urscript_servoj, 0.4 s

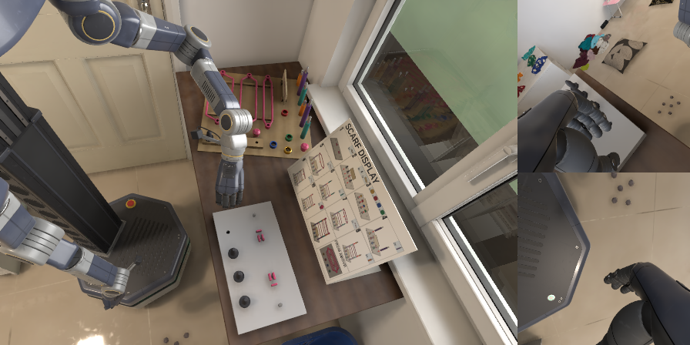R joints 73 0 -70 17 -14 -38 30, 66 -225 464, -81 11 -58, 50 -38 -78, 96, tips 15 -12 123, 21 106 124, 4 106 125, -13 107 122, -28 104 102. L joints 49 54 -98 90 79 -54 -46, 429 62 855, 2 -2 -100, -13 99 -2, 28, tips 15 -25 125, 21 -69 125, 3 -68 126, -13 -69 121, -28 -71 110. Torso joints 636. Base. Camera 524 -324 1656, -1 53 -85, 97 21 12
servoj([1.2737, 0.0085, -1.2251, 0.3041, -0.2391, -0.6656, 0.5270]) # right
rq_move(0) # right
set_thumb([0.015, -0.012, 0.123]) # right
set_index([0.021, 0.106, 0.124]) # right
set_middle([0.004, 0.106, 0.125]) # right
set_ring([-0.013, 0.107, 0.122]) # right
set_little([-0.028, 0.104, 0.102]) # right
servoj([0.8505, 0.9391, -1.7054, 1.5736, 1.3865, -0.9434, -0.8105]) # left
rq_move(180) # left
set_thumb([0.015, -0.025, 0.125]) # left
set_index([0.021, -0.069, 0.125]) # left
set_middle([0.003, -0.068, 0.126]) # left
set_ring([-0.013, -0.069, 0.121]) # left
set_little([-0.028, -0.071, 0.110]) # left
set_torso([0.636])
set_base([0.000, 0.000, 0.0000])

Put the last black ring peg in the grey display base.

servoj([1.3133, -0.0115, -1.1471, 0.3200, -0.3295, -0.6687, 0.4947]) # right
servoj([1.1746, 0.9886, -1.7919, 1.6796, 1.5493, -1.1014, -1.1364]) # left
rq_move(181) # left
set_middle([0.004, -0.069, 0.126]) # left
set_torso([0.634])
set_base([0.000, 0.000, -0.0001])
